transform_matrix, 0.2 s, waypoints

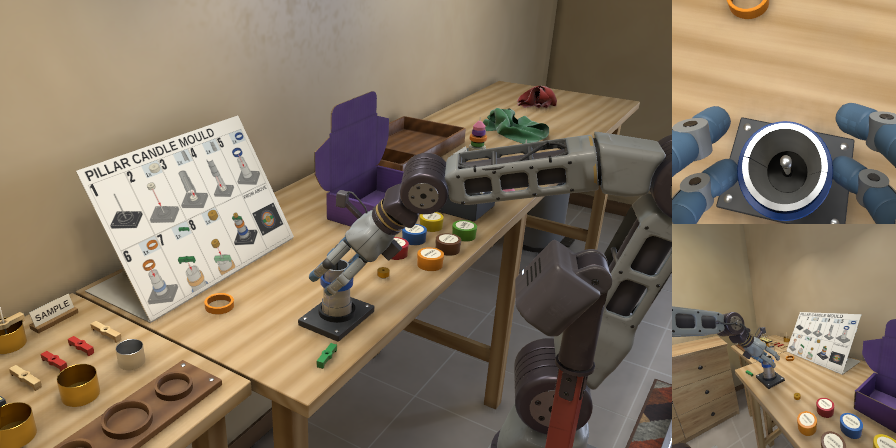R 662 130 99, 62 15 -77, 23 -97 -1, 62, tips 18 -39 147, 18 39 147, -18 37 147, -18 -37 146. Base. Camera 55 976 695, 52 -74 -43, -82 -58 0
matrix: 0.754 0.229 0.615 0.662 0.171 -0.973 0.152 0.130 0.634 -0.009 -0.773 0.099; gripper: 0.062; thumb: 0.018 -0.039 0.147; index: 0.018 0.039 0.147; middle: -0.018 0.037 0.147; ring: -0.018 -0.037 0.146
base: 0.000 0.000 0.000

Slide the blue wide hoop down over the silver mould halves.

matrix: 0.759 0.230 0.609 0.662 0.166 -0.973 0.160 0.130 0.629 -0.020 -0.777 0.109; middle: -0.018 0.039 0.147; ring: -0.018 -0.039 0.146
